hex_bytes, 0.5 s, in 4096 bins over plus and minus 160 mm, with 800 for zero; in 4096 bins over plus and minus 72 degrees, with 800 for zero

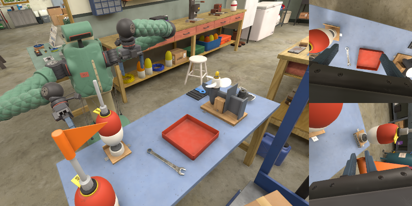R -395 492 529, 48 66 -58, 32 -75 -58, 23. L -148 363 842, 0 100 -1, 79 1 61, 110. Base. Camera 776, -5 57 82, 100 9 0

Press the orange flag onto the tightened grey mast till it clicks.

8A59475B678880F5D6D937FF805815800800800000800800800
